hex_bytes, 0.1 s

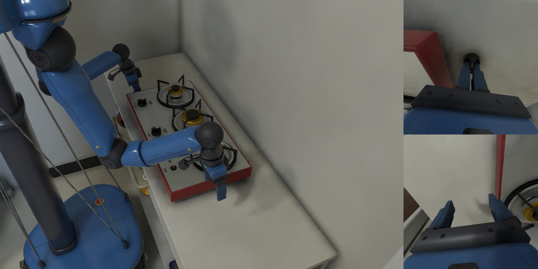R 73 860 680, 12 99 -2, -40 6 91, 80. L -272 977 1341, 24 97 7, -28 0 96, 11. Base. Camera 1007, 2 68 73, 100 -4 0

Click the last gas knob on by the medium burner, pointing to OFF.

8008008008008008002757D07E374B80F802837FFF800800800
